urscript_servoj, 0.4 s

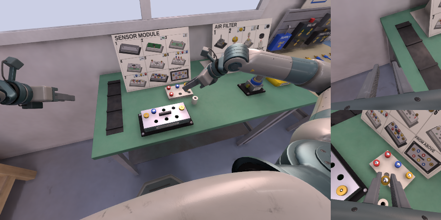R joints 70 71 -70 133 -109 62 25, 549 -260 946, 47 37 -80, 63 -78 1, 22. L joints 65 65 -57 133 -119 80 51, 588 298 982, 60 -14 -79, -23 -97 1, 34. Torso joints 656. Camera 125 -21 1372, 57 -17 -80, -28 -96 0
servoj([1.2246, 1.2325, -1.2139, 2.3240, -1.9002, 1.0814, 0.4350]) # right
rq_move(210) # right
servoj([1.1410, 1.1367, -0.9893, 2.3249, -2.0844, 1.3998, 0.8862]) # left
rq_move(188) # left
set_torso([0.656])

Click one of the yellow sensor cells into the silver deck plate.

servoj([1.2950, 1.1515, -1.2359, 2.4394, -1.7622, 1.0963, 0.2955]) # right
rq_move(254) # right
servoj([1.1427, 1.1364, -0.9887, 2.3243, -2.0823, 1.4008, 0.8856]) # left
